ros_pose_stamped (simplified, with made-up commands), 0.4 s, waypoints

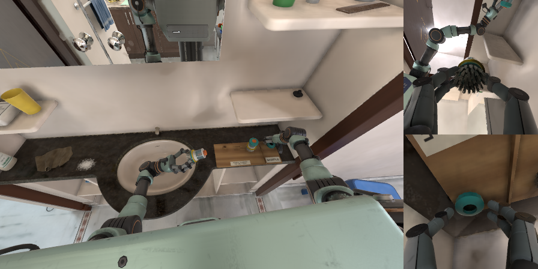R 540 -524 831, 37 -6 -93, 31 95 6, 62, tips 0 -40 146, 12 39 146, -12 39 147. L 422 1 1010, 0 -92 38, 98 -8 -18, 39, tips 0 28 145, 12 -28 146, -12 -28 146. Base. Camera 126 -12 1604, 57 -8 -82, -14 -99 0
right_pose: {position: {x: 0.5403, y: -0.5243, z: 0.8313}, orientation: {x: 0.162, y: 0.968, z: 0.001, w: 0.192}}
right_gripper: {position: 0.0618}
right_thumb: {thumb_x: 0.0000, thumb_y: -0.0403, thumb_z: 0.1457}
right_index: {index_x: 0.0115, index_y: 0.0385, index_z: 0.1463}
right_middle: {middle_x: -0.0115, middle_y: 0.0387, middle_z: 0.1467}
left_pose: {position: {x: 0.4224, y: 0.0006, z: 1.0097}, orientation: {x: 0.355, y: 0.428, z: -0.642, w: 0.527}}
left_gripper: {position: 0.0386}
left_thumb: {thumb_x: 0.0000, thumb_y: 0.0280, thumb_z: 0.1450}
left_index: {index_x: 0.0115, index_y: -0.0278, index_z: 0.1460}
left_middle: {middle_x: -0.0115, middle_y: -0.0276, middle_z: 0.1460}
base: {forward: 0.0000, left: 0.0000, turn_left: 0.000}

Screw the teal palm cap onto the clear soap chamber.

right_pose: {position: {x: 0.5402, y: -0.5250, z: 0.8309}, orientation: {x: 0.162, y: 0.968, z: 0.000, w: 0.191}}
right_gripper: {position: 0.0521}
right_thumb: {thumb_x: 0.0000, thumb_y: -0.0303, thumb_z: 0.1457}
right_index: {index_x: 0.0115, index_y: 0.0305, index_z: 0.1463}
right_middle: {middle_x: -0.0115, middle_y: 0.0386, middle_z: 0.1466}
left_pose: {position: {x: 0.4222, y: 0.0006, z: 1.0100}, orientation: {x: 0.355, y: 0.428, z: -0.642, w: 0.528}}
left_gripper: {position: 0.0236}
left_thumb: {thumb_x: 0.0000, thumb_y: 0.0033, thumb_z: 0.1362}
left_index: {index_x: 0.0115, index_y: -0.0085, index_z: 0.1402}
left_middle: {middle_x: -0.0115, middle_y: -0.0093, middle_z: 0.1406}
base: {forward: -0.0001, left: 0.0002, turn_left: 0.000}
